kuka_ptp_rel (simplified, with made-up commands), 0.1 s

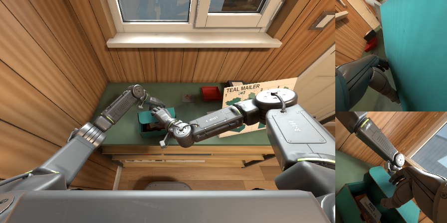R joints 76 28 -117 124 -14 -63 100, 433 53 166, 41 30 -86, 69 52 51, 47, tips 12 10 104, 18 69 105, 4 71 106, -11 71 102, -23 71 92. L joints 44 19 -46 65 71 -68 -51, 561 69 58, -7 -1 -100, -27 96 1, 79, tips 7 7 104, 16 -84 105, 4 -85 106, -10 -85 102, -24 -85 87. Torso joints 756. Base. Head 0 54. Camera 126 0 656, 59 0 -81, 0 -100 0

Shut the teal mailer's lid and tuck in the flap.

R: PTP_REL {A1 -0.88, A2 -0.20, A3 -0.31, A4 -0.82, A5 -1.80, A6 -0.08, A7 0.76}
L: PTP_REL {A1 -0.20, A2 0.16, A3 -0.02, A4 0.44, A5 -0.08, A6 0.03, A7 0.23}
L: GRIP(78.0)
L: SET_thumb({thumb_x 1.4, thumb_y 0.2, thumb_z -0.1})
